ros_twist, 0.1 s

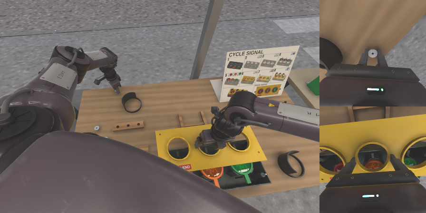R 380 -69 141, 0 -1 -100, 58 -82 1, 101. L 497 556 16, 0 0 -100, 42 91 0, 26. Base. Camera 118 35 741, 47 25 -85, 47 -88 0

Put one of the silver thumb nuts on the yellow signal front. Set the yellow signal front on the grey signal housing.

right_twist: {linear: {x: -0.131, y: -0.097, z: 0.021}, angular: {x: 0.00, y: 0.00, z: 0.00}}
right_gripper: {position: 0.091}
left_twist: {linear: {x: 0.000, y: 0.000, z: 0.000}, angular: {x: 0.00, y: 0.00, z: 0.00}}
left_gripper: {position: 0.018}
cmd_vel: {linear: {x: 0.000, y: 0.000}, angular: {z: 0.00}}
